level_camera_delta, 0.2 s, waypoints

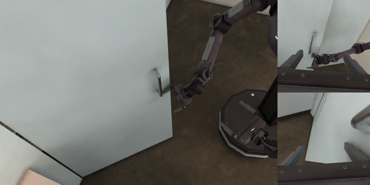R -3 1499 709, -70 71 -4, -50 -45 74, 110. L 250 1143 470, -61 12 78, 75 -20 63, 110. Camera 2344, -11 88 46, 99 12 0

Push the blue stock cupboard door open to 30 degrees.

R485501536500500498501 L500500500500500500500
